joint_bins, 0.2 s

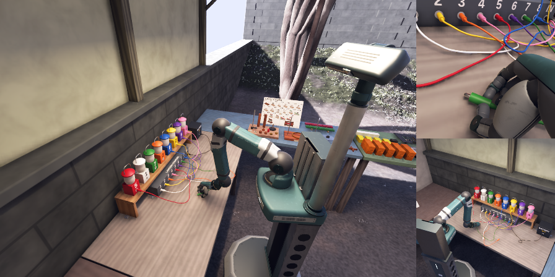R joints 26 65 128 -59 44, 470 -158 755, 43 25 -87, 52 -86 0, 0, tips 19 35 105, 19 57 106, 6 43 71. Torso joints 688. Base. Camera 374 785 1752, 4 -86 -51, -100 -6 2

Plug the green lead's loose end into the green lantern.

128 126 130 128 128 1 128 128 128 128 128 128 128 128 127 128 128 128 128
